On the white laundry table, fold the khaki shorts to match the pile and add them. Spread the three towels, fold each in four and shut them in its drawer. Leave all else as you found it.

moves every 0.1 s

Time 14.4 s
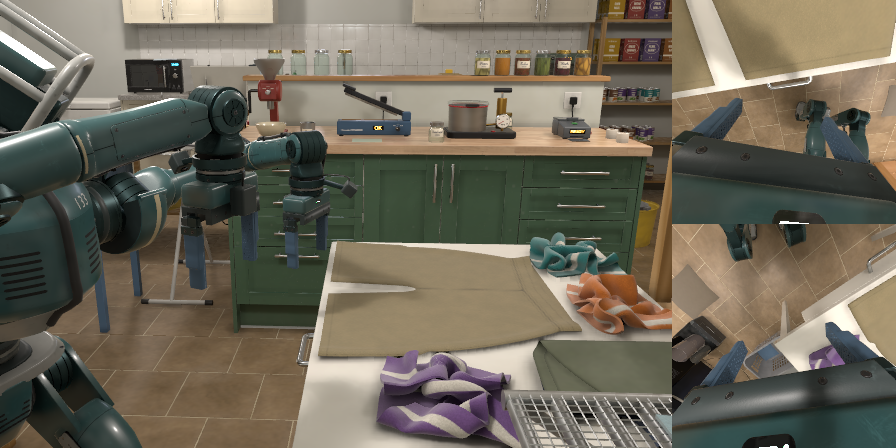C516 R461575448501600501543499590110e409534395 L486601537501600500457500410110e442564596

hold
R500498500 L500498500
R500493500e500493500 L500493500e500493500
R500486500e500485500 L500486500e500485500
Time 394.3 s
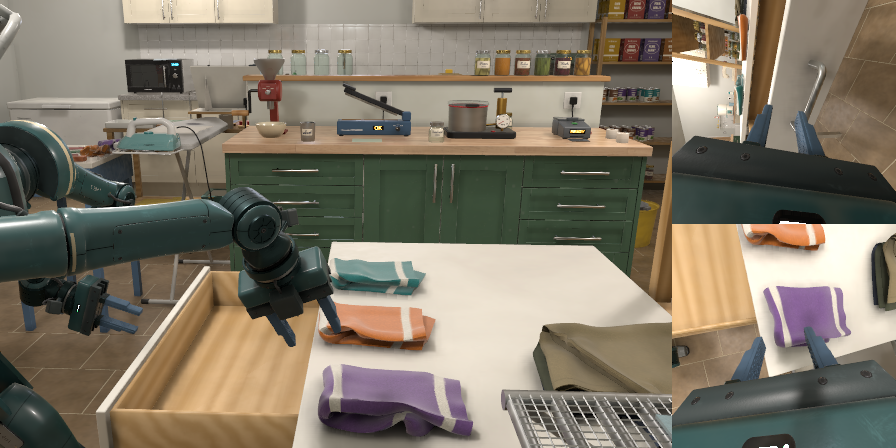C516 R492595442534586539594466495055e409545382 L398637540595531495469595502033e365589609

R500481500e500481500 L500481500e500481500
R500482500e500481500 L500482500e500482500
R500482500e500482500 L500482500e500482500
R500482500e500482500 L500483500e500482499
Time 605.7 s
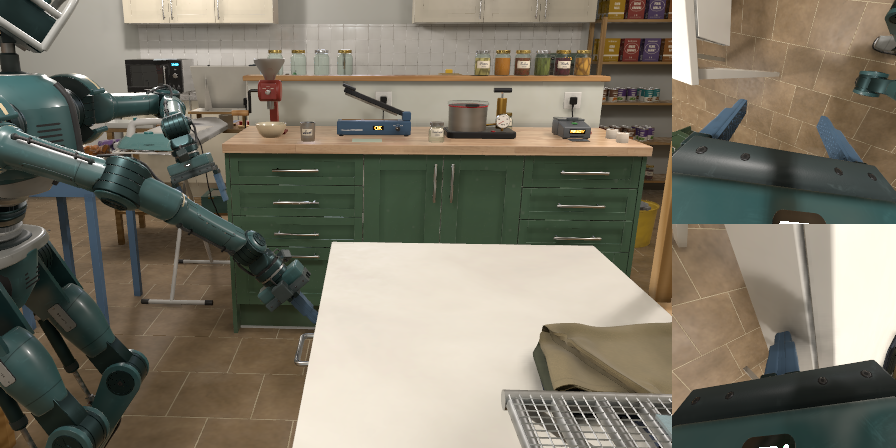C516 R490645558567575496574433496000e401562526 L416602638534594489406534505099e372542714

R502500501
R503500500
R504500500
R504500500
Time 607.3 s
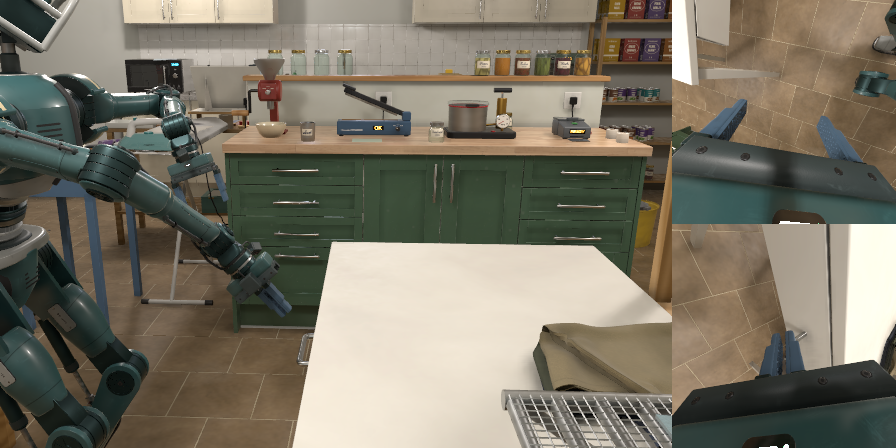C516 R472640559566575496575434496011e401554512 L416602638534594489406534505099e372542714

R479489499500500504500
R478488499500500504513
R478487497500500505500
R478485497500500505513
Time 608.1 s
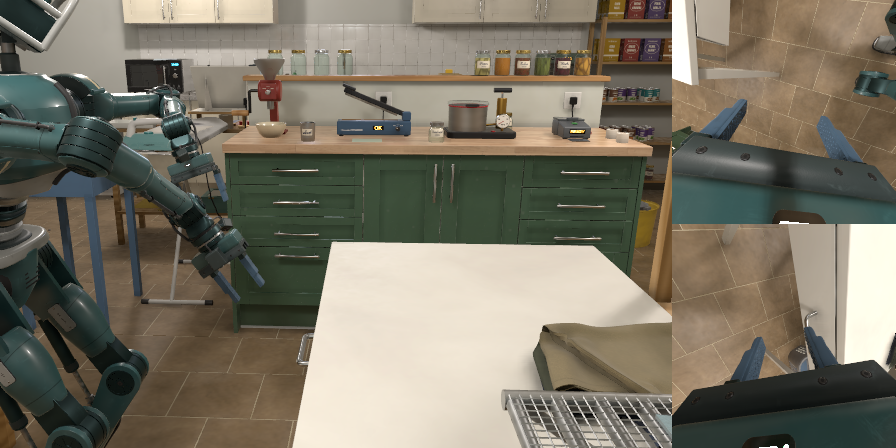C516 R452627557556583497583444496055e398540501 L416602638534594489406534505099e372542714

R481486497500501504500e496483492
R481486497500501504513
R481486497500500504500
R481486497500500504514
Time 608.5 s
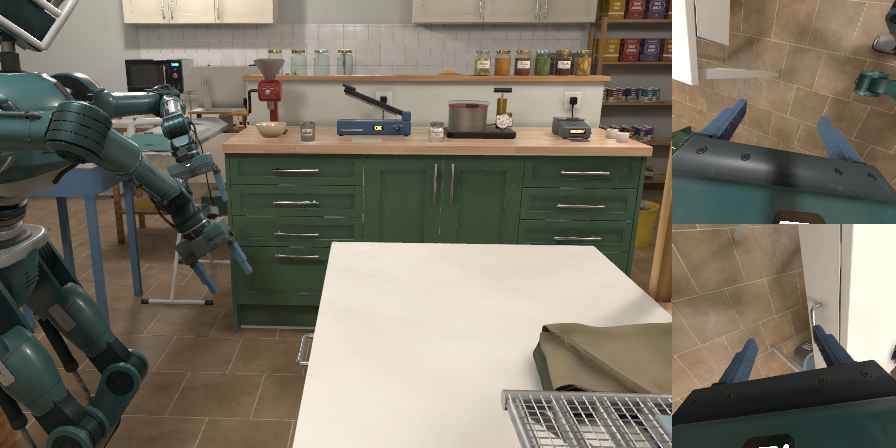C516 R445622556552585497585448495077e396534497 L416602638534594489406534505099e372541714

R482485496500500504500
R482486496500500504513
R483486496500500504500
R483485496500500504513
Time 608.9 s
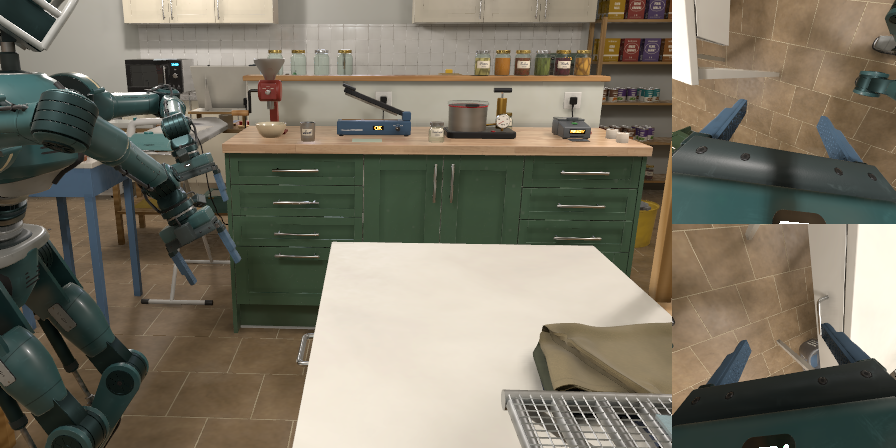C516 R436614554546589497589454495099e392529493 L416602638534594489406534505099e372541714

R483485496500500504500
R484487497500500503500
R491492498
hold
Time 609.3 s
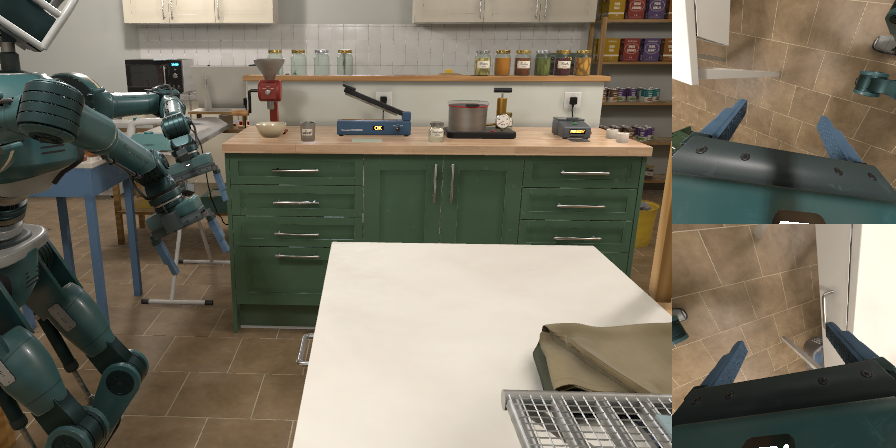C516 R429609552543590498590457495110e389525489 L416602638534594489406534505099e372541714

R500500500500500501500
hold
hold
hold
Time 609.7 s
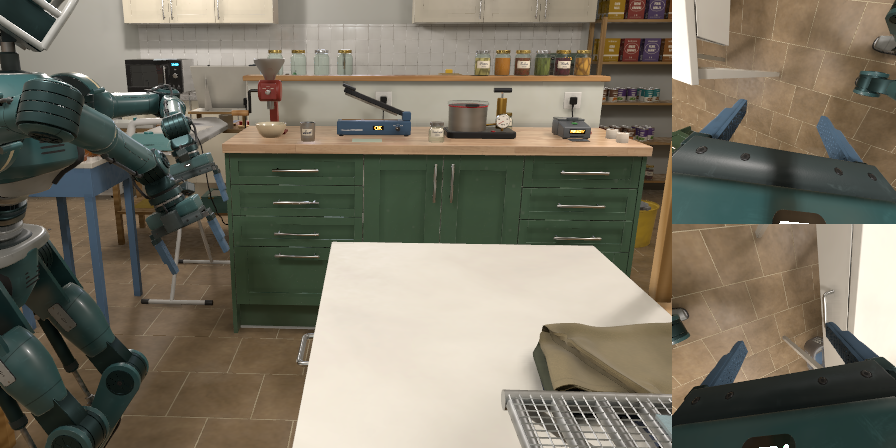C516 R429609552542591498591458495110e389525489 L416602638534594489406534505099e372541714

hold
hold
hold
hold
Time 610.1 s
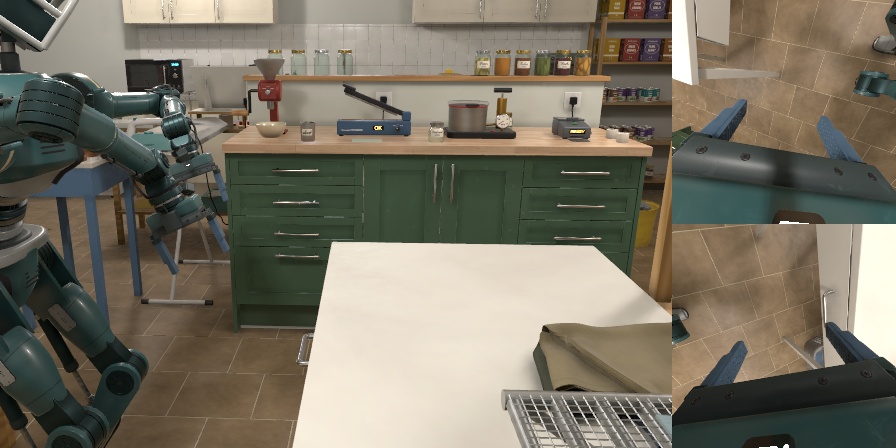C516 R429609552542591498591458495110e389525489 L416602638534594489406534505099e372541714

hold
hold
hold
hold
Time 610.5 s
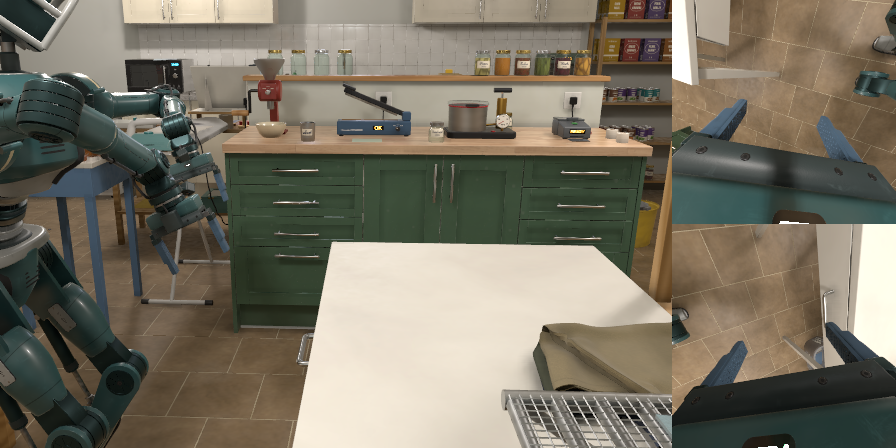C516 R429609552542591498591458495110e389525489 L416602638534594489406534505099e372541714

done
